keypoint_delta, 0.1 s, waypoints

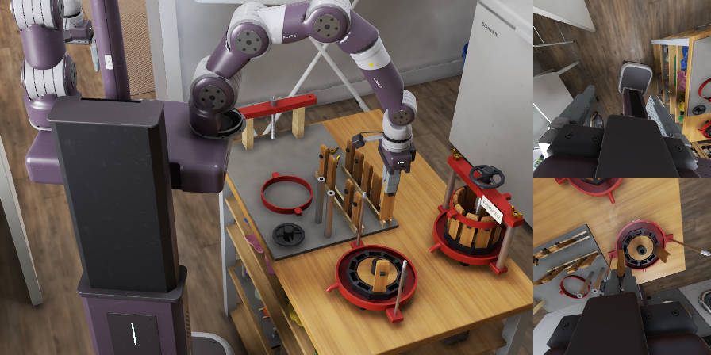R 302 1133 1329, 0 100 0, 17 0 -98, 11. L -496 1023 1692, 0 100 0, 100 0 -8, 94. Base. Camera 1408, 0 64 77, 100 -1 0

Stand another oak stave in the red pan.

R511512439498501486503501510 L500500500 B500500500
